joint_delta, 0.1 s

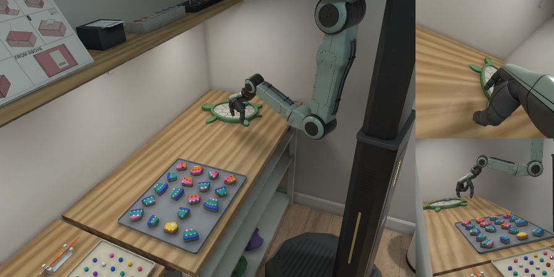R joints 11 -1 110 -9 -69 13, 569 -109 91, 6 -3 -100, 91 -41 6, 43, tips 20 13 149, 19 98 150, 8 52 89, -13 48 80. Torso joints 751. Base. Camera -294 1056 893, 57 -62 -53, -77 -63 -9

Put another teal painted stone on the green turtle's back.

R476460545591483374500t500500500i500500500m500500500r500501499 B500500500
